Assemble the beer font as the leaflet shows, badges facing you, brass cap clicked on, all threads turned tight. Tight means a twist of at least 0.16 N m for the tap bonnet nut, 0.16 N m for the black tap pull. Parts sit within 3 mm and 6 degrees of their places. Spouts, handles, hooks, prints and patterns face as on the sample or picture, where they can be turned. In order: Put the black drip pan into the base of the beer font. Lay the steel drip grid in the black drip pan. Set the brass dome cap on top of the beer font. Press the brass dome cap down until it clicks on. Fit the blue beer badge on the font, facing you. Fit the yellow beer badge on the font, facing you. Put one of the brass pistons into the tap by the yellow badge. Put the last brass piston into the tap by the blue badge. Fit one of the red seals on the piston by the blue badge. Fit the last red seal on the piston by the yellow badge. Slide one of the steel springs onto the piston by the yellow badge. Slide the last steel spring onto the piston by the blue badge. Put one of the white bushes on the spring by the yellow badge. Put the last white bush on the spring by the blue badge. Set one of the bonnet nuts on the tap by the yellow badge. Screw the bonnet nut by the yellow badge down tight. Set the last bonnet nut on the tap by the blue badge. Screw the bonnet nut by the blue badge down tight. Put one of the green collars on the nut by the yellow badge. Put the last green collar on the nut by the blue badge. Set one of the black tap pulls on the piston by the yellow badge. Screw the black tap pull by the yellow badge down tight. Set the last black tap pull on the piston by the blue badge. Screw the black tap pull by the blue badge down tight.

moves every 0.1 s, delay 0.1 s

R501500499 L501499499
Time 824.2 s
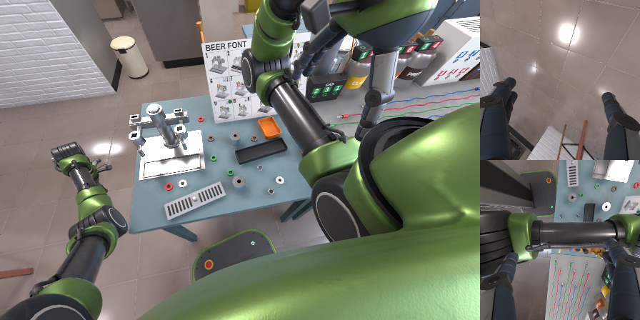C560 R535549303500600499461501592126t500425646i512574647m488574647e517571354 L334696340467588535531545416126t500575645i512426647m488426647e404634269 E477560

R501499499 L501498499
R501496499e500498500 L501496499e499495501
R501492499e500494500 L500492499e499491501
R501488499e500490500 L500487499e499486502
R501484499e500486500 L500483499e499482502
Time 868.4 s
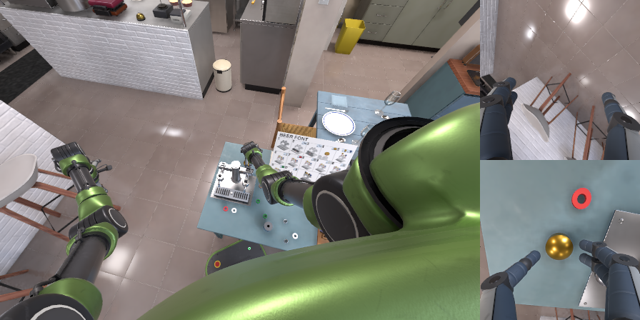C560 R514755390500600497503497400059t500461645i512537647m488537647e534646308 L335696340467588535531545416126t500575645i512426647m488426647e404634269 E477560

R501509499
hold
hold
hold
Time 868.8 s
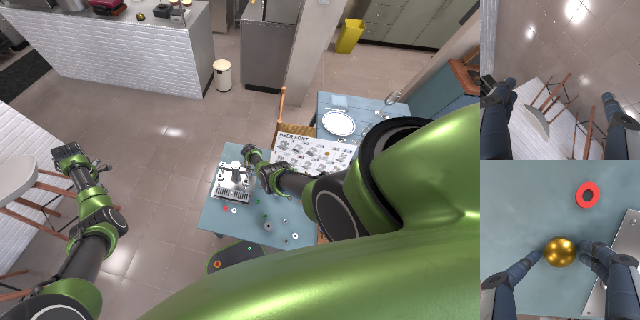C560 R514758390500600497503497400059t500461645i512537647m488537647e533644312 L335696339467588535531545416126t500575645i512426647m488426647e404634269 E477560

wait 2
R501497498
hold
R501497498
hold
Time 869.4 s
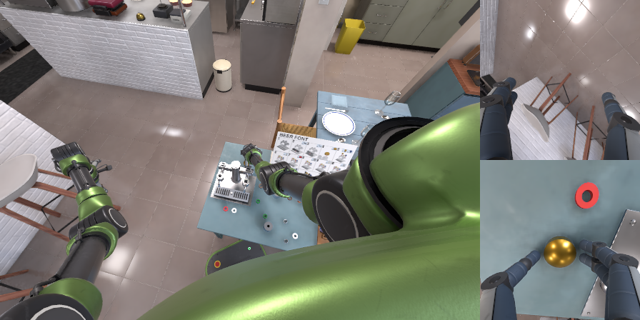C560 R514757390500600497503497400059t500461645i512537647m488537647e533644311 L335696339467588535531545416126t500575645i512426647m488426647e404634269 E477560

hold
Rt500504500i500496500m500496500
Rt500505500i500495500m500495500
Rt500505500i500495500m500495500
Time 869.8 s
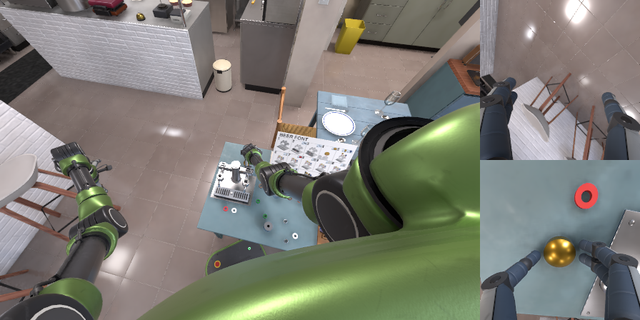C560 R514757390500600497503497400054t500464645i512535647m488535647e533644311 L335696339467588535531545416126t500575645i512426647m488426647e404634269 E477560

R502498499t500505500i500495500m500495500
Rt500505500i500495500m500495500
Rt500505500i500495500m500495500
Rt500501500i500495500m500495500
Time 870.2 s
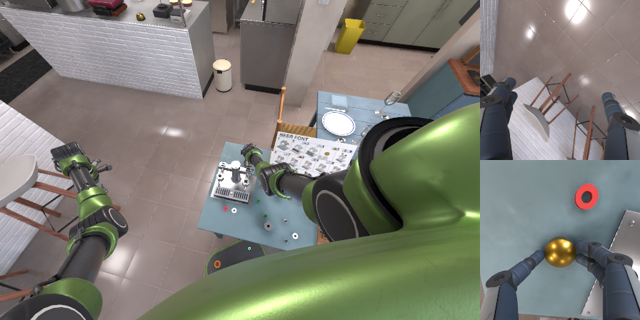C560 R515757390500600497503497400044t500468646i512529647m488530647e533645311 L335696339467588535531545416126t500575645i512426647m488426647e404634269 E477560

Rt500503499i500497499m500498499
Rt500511497i500492498m500492498
Rt500519495i500488497m500487497
Rt500521494i500486496m500485496
Ri500485496m500484496
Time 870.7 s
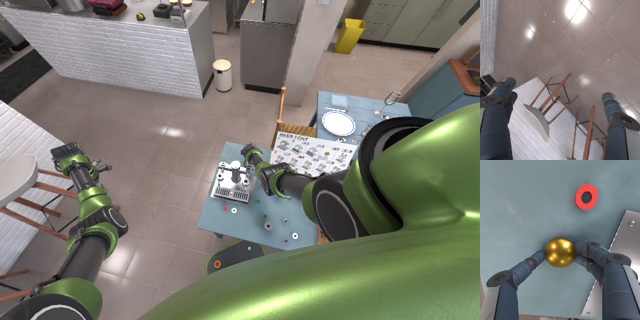C560 R515757390500600497503497400041t500470645i512528647m488529646e533645311 L335696339467588535531545416126t500575645i512426647m488426647e404634269 E477560

Ri500484496
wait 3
R501493499500501500500
R500487499500503501500
R499479498500509501500
R497470498500516501500
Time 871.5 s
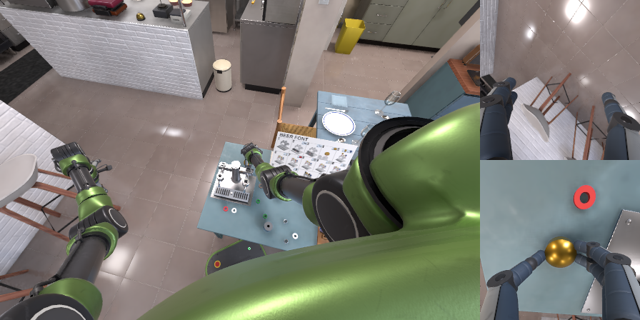C560 R514754390499600497499497400041t500470645i512528647m488529646e534647306 L335696339467588535531545416126t500575645i512426647m488426647e404634269 E477560

R494457495500520500500
R492444492500520500500
R489437487500518500500
R488434484500517500500
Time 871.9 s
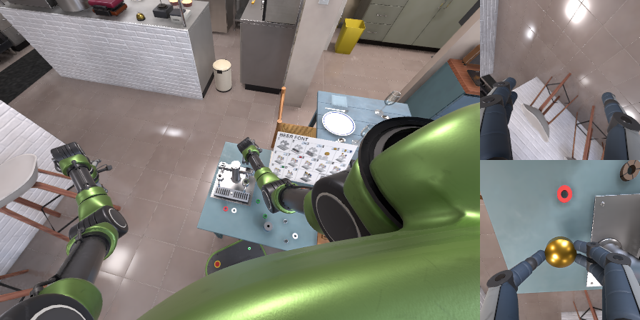C560 R511734388499600498473498404041t500470645i512528647m488529646e536652295 L335696339467588535531545416126t500575645i512426647m488426647e404634269 E477560

R486436479500516500500
R485438475499515500500
R482443468499516500500
R479449463499517500500
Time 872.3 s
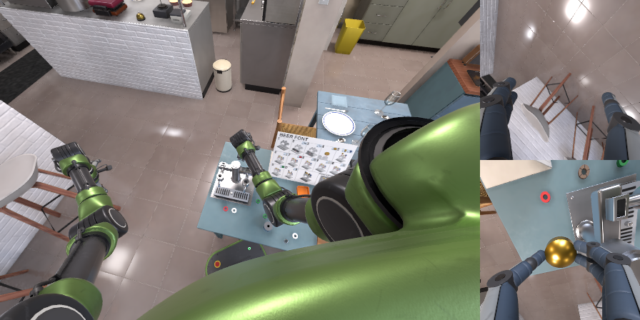C560 R506715380498600499457498410041t500470645i512528647m488529646e536655287 L335696340467588535531545416126t500575645i512426647m488426647e404634269 E477560

R476464456499519500500
R476480454499520500500
R482495463499519500500
R489503477499515500500
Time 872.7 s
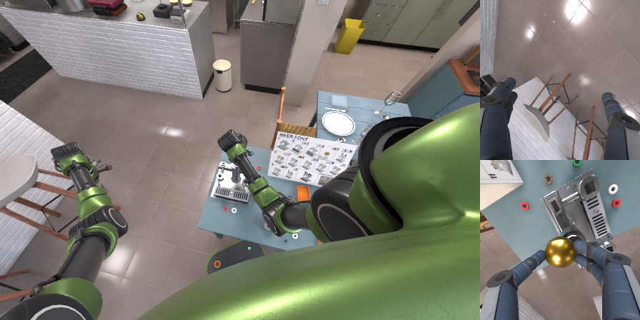C560 R498706365498600499436498424041t500470645i512528647m488529646e536656281 L335696340467588535531545416126t500575645i512426647m488426647e404634269 E477560

R495505490499509500500
R499503497
hold
hold
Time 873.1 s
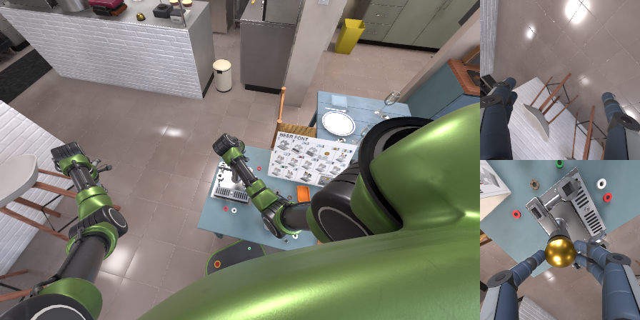C560 R497707363498600499431498427041t500470645i512528647m488529646e535656280 L335696340467588535531545416126t500575645i512426647m488426647e404634269 E477560

hold
hold
hold
hold
R500500500
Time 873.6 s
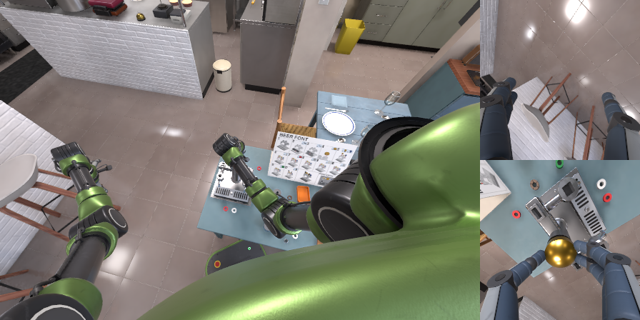C560 R497707364498600499432498427041t500470645i512528647m488529646e535656281 L335696340467588535531545416126t500575645i512426647m488426647e404634269 E477560

hold
hold
R501500499
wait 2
R501501500
R501502500500501500500
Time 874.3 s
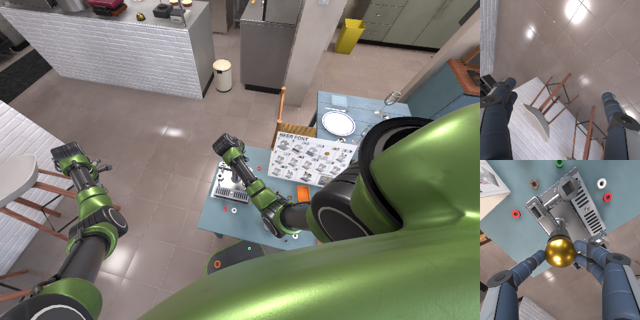C560 R497708364498600499432498427041t500470645i512528647m488529646e535656281 L335696340467588535531545416126t500575645i512426647m488426647e404634269 E477560

R501505500
R501507500
R501508499
R501507499
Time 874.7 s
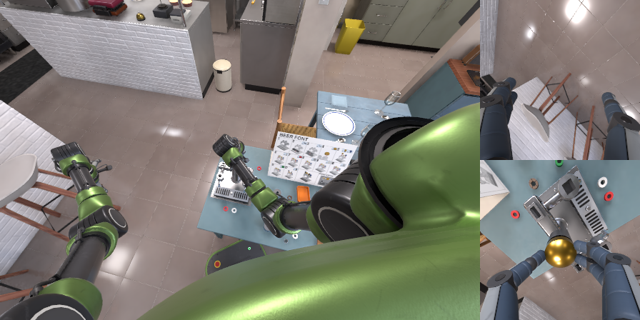C560 R497710364498600498431498428041t500470645i512528647m488529646e535656281 L335696340467588535531545416126t500575645i512426647m488426647e404634269 E477560

hold
hold
hold
hold
Rt500514497i500488497m500488497
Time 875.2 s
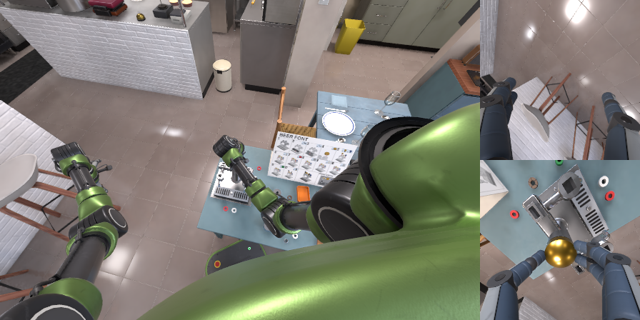C560 R497711364498600499431498428042t500470645i512529646m488530646e535656281 L335696340467588535531545416126t500575645i512426647m488426647e404634269 E477560

R501501499t500505499i500496499m500496499
Rt500499500i500501500m500501500
Rt500498500i500502500m500502500
Rt500497500i500503500m500503500
Rt500497500i500503500m500503500
Ri500503500m500503500
R501498499i500503500
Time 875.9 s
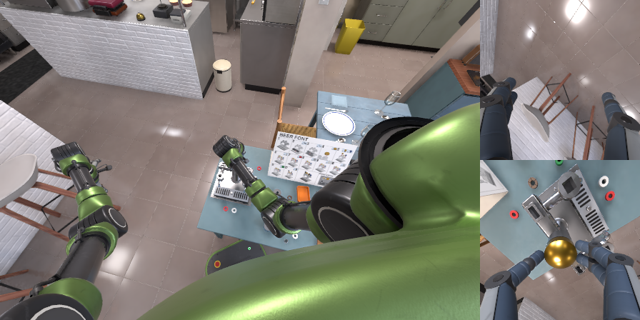C560 R497711364498600498431498428049t500466645i512533646m488533646e535656281 L335696340467588535531545416126t500575645i512426647m488426647e404634269 E477560

R501492499t500499500
R502486500
R502482500499500501500t500499500
R503482500498500502500t500499501
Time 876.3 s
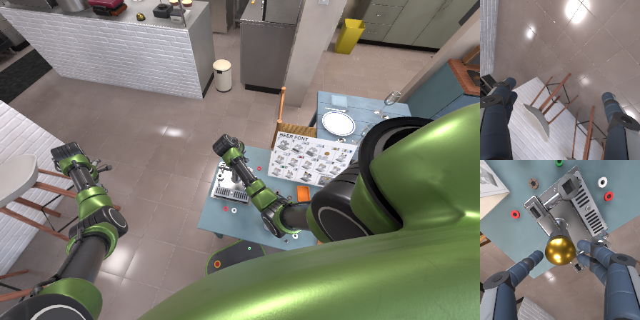C560 R497707364497600498431497428052t500465645i512534646m488534646e535656281 L335696340467588535531545416126t500575645i512426647m488426647e404634269 E477560

R503488500
R502493500
hold
hold
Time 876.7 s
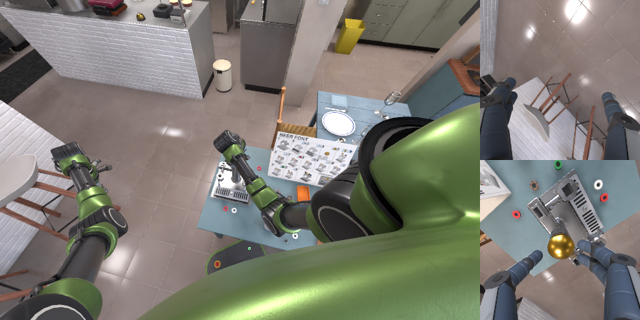C560 R497704364496600497431495428052t500464646i512534646m488534646e535656282 L335696340467588535531545416126t500575645i512426647m488426647e404634269 E477560

hold
Rt500504500i500496500m500496500
Rt500512500i500488500m500488500
Rt500512500
Rt500513500i500488500m500488500
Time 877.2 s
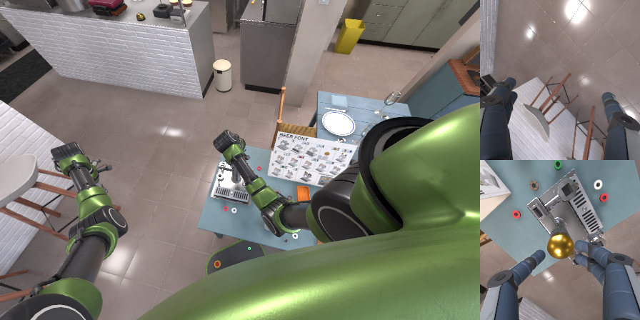C560 R497704364496600497431495428032t500475646i512524646m488524646e535656282 L335696340467588535531545416126t500575645i512426647m488426647e404634269 E477560

Rt500513500i500488500m500488500
Rt500512500i500488500m500488500
Rt500506500i500495500m500495500
Rt500504500i500495500m500495500
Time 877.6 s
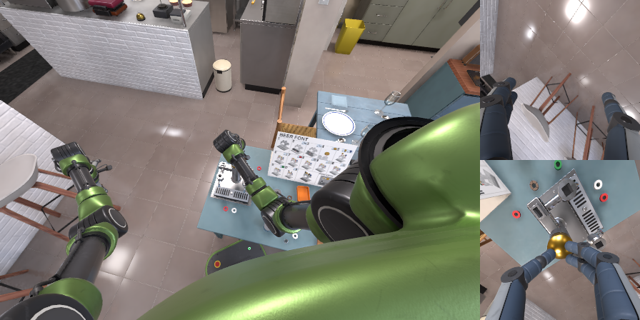C560 R497704364496600497431495428009t500487646i512514647m488513647e535656282 L335696340467588535531545416126t500575645i512426647m488426647e404634269 E477560

Rt500505498i500497499m500497499
Rt500501500i500497500m500497500
Rm500499500
hold
Rt500499500
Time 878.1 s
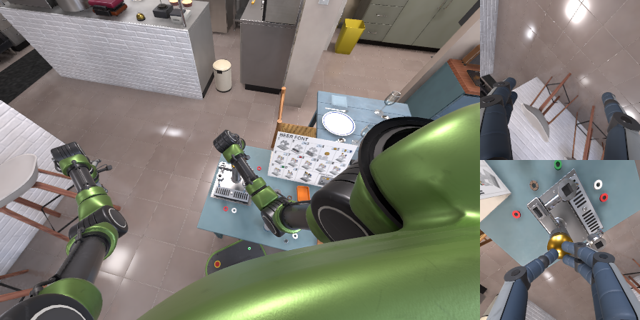C560 R497704364496600497431495428005t500488646i512511647m488511646e535656282 L335696340467588535531545416126t500575645i512426647m488426647e404634269 E477560

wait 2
R501502500
R501505500499499500500
R501507500
R501507499
R501508499
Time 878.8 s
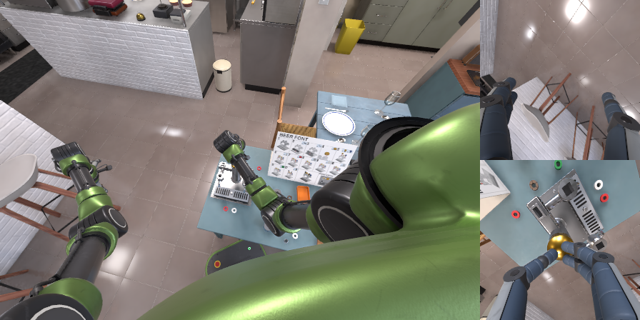C560 R497706365496600496432495427005t500488645i512511647m488511646e535656282 L335696340467588535531545416126t500575645i512426647m488426647e404634269 E477560

R501511499
R501513499
R501515499m500500501
R501517499m500501501
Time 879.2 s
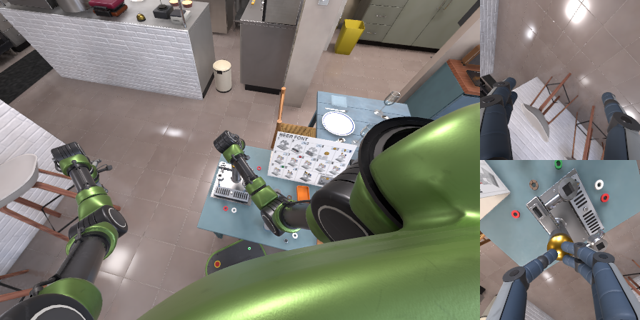C560 R497706366496600497432495427005t500488645i512511646m488511646e534656284 L334696340467588535531545416126t500575645i512426647m488426647e403634271 E477560

R501519499t500503499i500498500m500498500
R501520499t500507498i500495499m500496499
Rt500510496i500492498m500493498
Rt500513495i500490497m500490497
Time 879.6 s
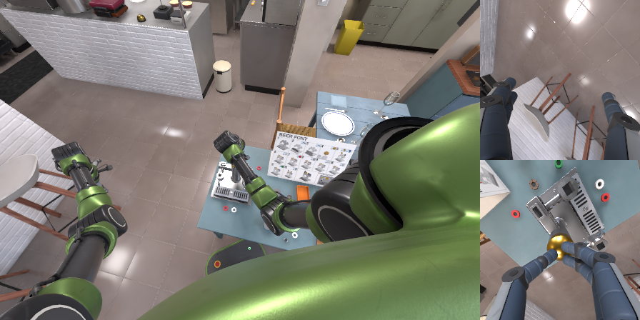C560 R497706366496600497432495427006t500488644i512511645m488511645e534656285 L334696341467588535531545416126t500575645i512426647m488426647e403633272 E477560

Rt500515494i500489496m500489496
Rt500516493i500488496m500488496
R501518499
R501509499t500510496i500493498m500493498
R502500500t500496501i500502500m500502500
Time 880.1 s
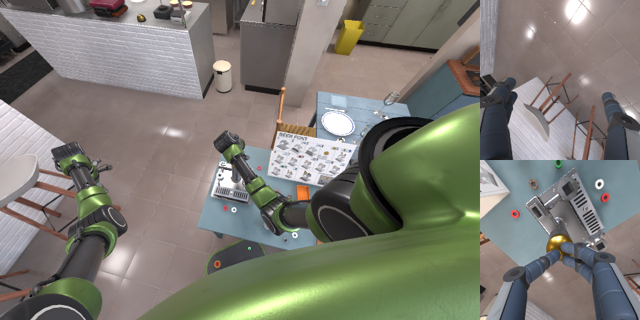C560 R497706366496600496432495427000t500494642i512509645m488509645e534655284 L334696341467588535531545416126t500575645i512426647m488426647e403633271 E477560

R502492500t500487504i500509502m500509502
R502486500t500485504i500511502m500510502
R502486498
R502491497t500496501i500504501
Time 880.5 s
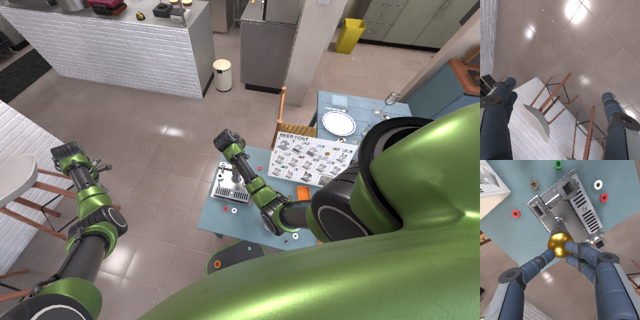C561 R497703364496600496432494427020t500480645i512518647m488518646e535655281 L335696339467588535531545416126t500575645i512426647m488426647e404634268 E477560

Ri500501500
hold
hold
hold
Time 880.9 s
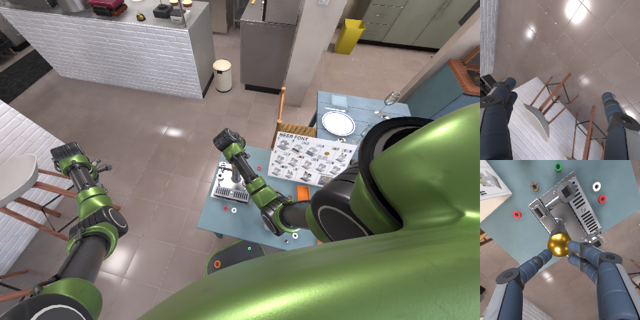C560 R497703364497600496432495427022t500479646i512519647m488519647e535655283 L334696340467588535531545416126t500575645i512426647m488426647e404634269 E477560

hold
hold
R501500499
hold
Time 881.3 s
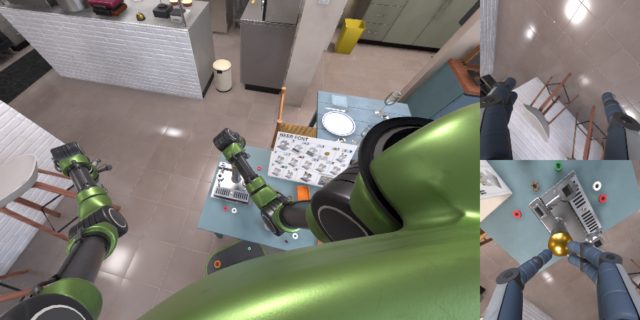C560 R497703364496600496432495427022t500479646i512519647m488519647e535655282 L335696340467588535531545416126t500575645i512426647m488426647e404634269 E477560

hold
hold
hold
R501491500
R501483499
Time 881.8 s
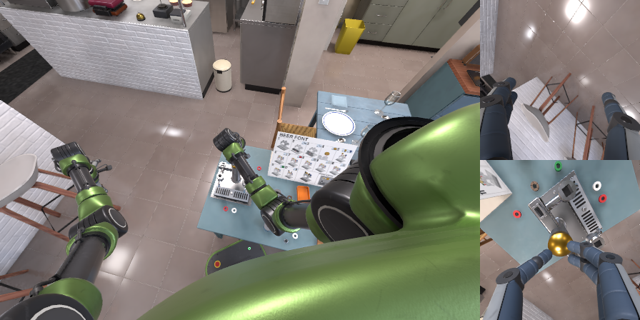C560 R497702364497600496432494427022t500479646i512519647m488519647e535655282 L335696340467588535531545416126t500575645i512426647m488426647e404634269 E477560

R501477499
R502478499
R501484499
hold
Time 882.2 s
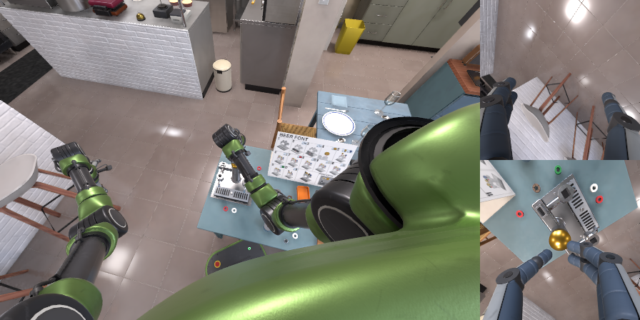C560 R497695365496600496432495427022t500479646i512519647m488519647e534655283 L335696340467588535531545416126t500575645i512426647m488426647e404634269 E477560

hold
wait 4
R502499498
hold
hold
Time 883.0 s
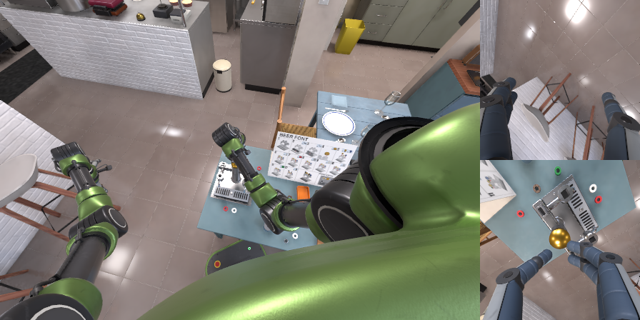C560 R497694364496600496432495427022t500479646i512519647m488519647e534655283 L335696340467588535531545416126t500575645i512426647m488426647e404634269 E477560

hold
B499500499
B493504490
B482510474
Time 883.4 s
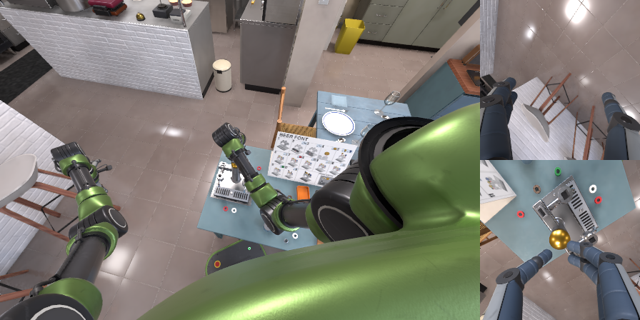C561 R497695364497600496432494427022t500479646i512519647m488519647e534655282 L335696339467588535531545416126t500575645i512426647m488426647e404634268 E477560

B469517455
B460522442
B455526436
B455526437
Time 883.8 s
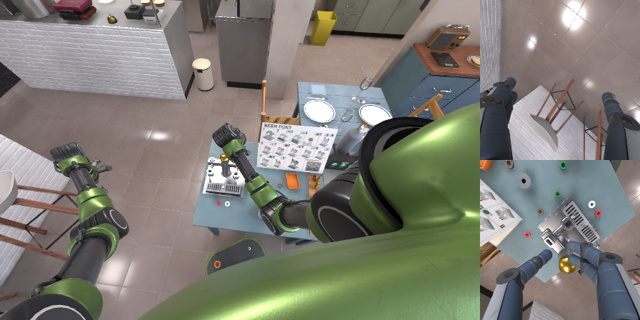C560 R497694363496600496432494427022t500479646i512519647m488519647e532655286 L334695339467588535531545416126t500575645i512426647m488426647e403635269 E477560

B460522443
B470517456
B483510474
R499503506
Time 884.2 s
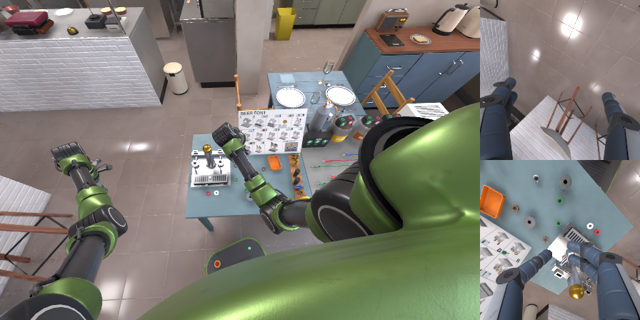C560 R497694366496600496432495427022t500479646i512519647m488519647e533655287 L334695341467588535531545416126t500575645i512426647m488426647e403633273 E477560

hold
hold
hold
hold
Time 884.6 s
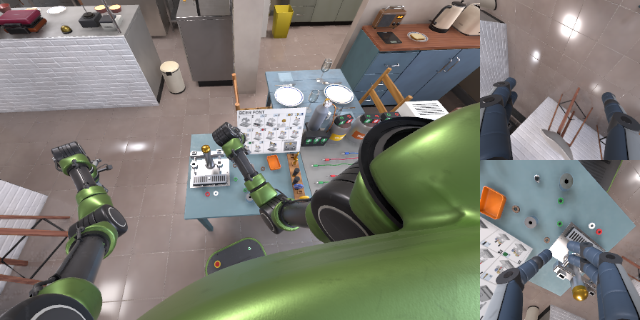C561 R497695364496600495432494427022t500479646i512519647m488519647e534655282 L335696339467588535531545416126t500575645i512426647m488426647e404634268 E477560

hold
hold
hold
hold
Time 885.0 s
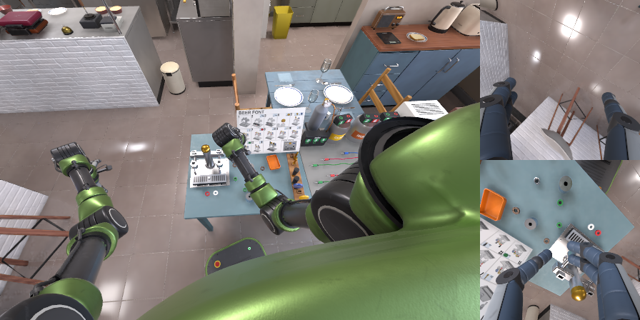C560 R497694365496600496432495427022t500479646i512519647m488519647e534655284 L334696340467588535531545416126t500575645i512426647m488426647e404634270 E477560

hold
hold
hold
R503500496501505500500t500493500i500507500m500507500
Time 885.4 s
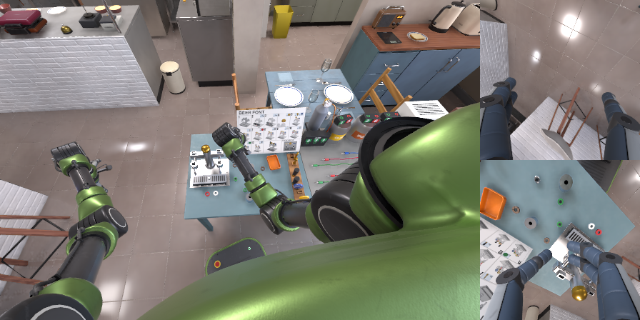C560 R497695364496600496432494427022t500479646i512519647m488519647e534655283 L335696339467588535531545416126t500575645i512426647m488426647e404634269 E477560

R505501494501511499500t500485500i500516500m500516500
R508503491501521499500t500481500i500519500m500519500
R512505488502530498500
R515507484506536501500
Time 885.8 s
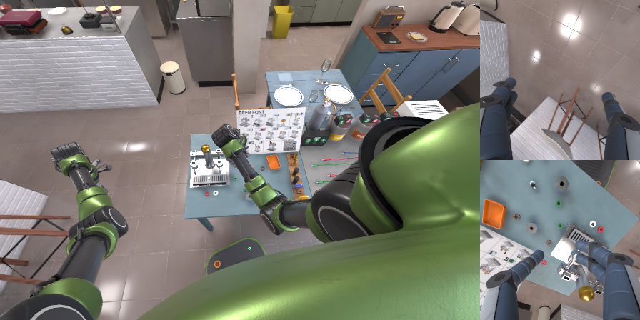C560 R500696361497600499415497448059t500461646i512537647m488537647e534655283 L335696340467588535531545416126t500575645i512426647m488426647e404634269 E477560

R519509481511538504500
R521511478515538509500
R522512477516537513500
R522512477514537516500
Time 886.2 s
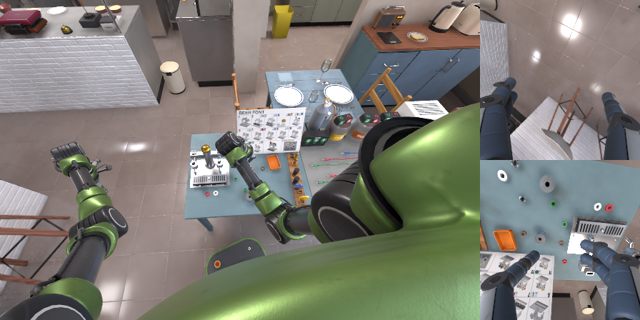C560 R506700354490598519401492490062t500459646i512539647m488539647e541657273 L335696340467588535531545416126t500575645i512426647m488426647e404634269 E477560

R521512479512538518500
R519512482508538519500
R518511484506538519500
R517510485503539519500
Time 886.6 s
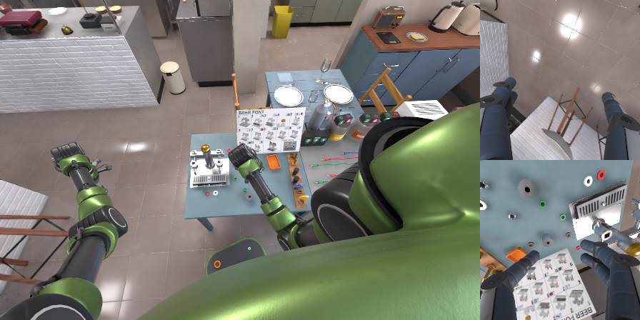C560 R511703349482592534408472528062t500459646i512539647m488539647e548658261 L334696340467588535531545416126t500575645i512426647m488426647e403634269 E477560

R517510485501539519500
R517510486499539519500
R517509487498539518500
R517509488496540517500
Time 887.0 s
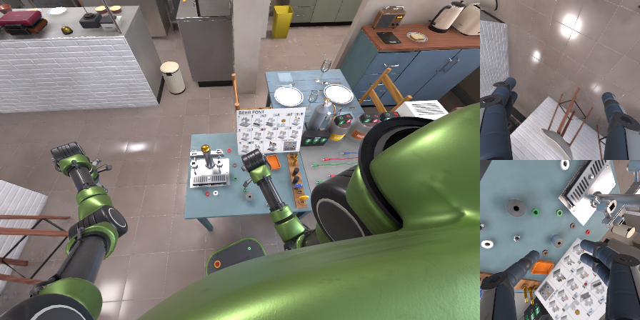C560 R518707344481588545444453569062t500459646i512539647m488539647e552657253 L334696340467588535531545416126t500575645i512426647m488426647e404634269 E477560

R517509488494540516500
R518509489492540515500
R519509489491540514500
R520509489489540513500
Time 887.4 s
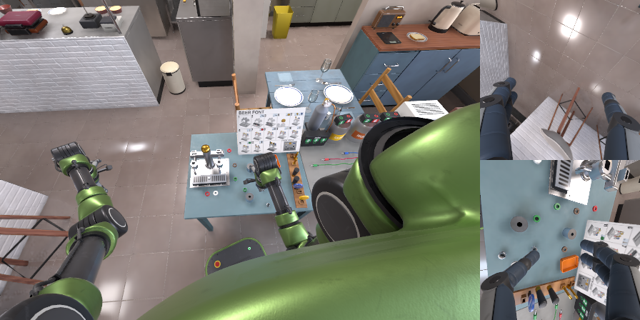C560 R523710341487588545486454587062t500459646i512539647m488539647e551656248 L334696340467588535531545416126t500575645i512426647m488426647e404634269 E477560

R522510489488540513500
R524510490488539512500
R527511491487539512500
R530512492487539511500
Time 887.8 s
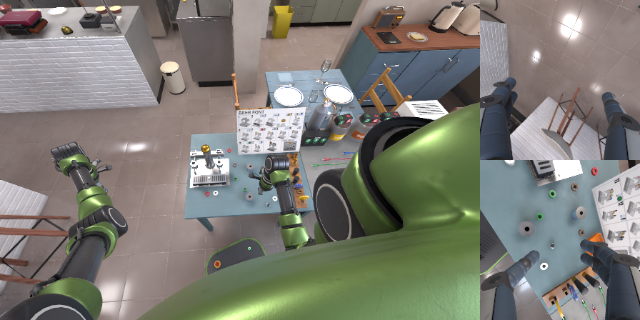C560 R531714337493593536536468588062t500459646i512539647m488539647e548656246 L334696340467588535531545416126t500575645i512426647m488426647e404634269 E477560

R534512493486540511500
R539514494486540511500
R544514496487539511500
R551516499488539511500
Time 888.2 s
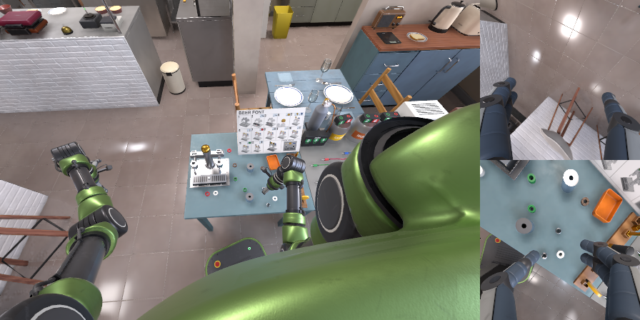C560 R545719335494597522580492559062t500459646i512539647m488539647e543657249 L334696340467588535531545416126t500575645i512426647m488426647e404634269 E477560

R556517502488539511500
R561518506489538511500
R564518509490536511500
R565518513491532512500
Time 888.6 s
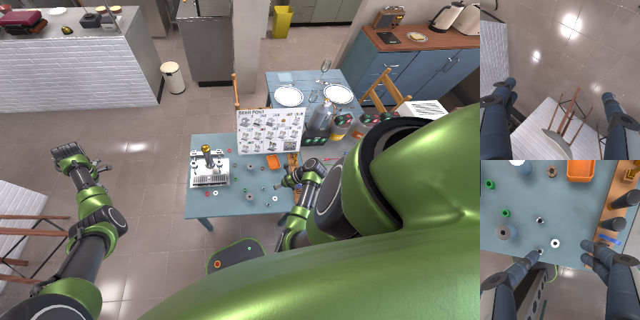C560 R566726337487598513598510517062t500459646i512539647m488539647e544658260 L334696340467588535531545416126t500575645i512426647m488426647e404634269 E477560

R564517515491528513500
R557515516492522513500
R546512515492517513500
R531509511494511512500
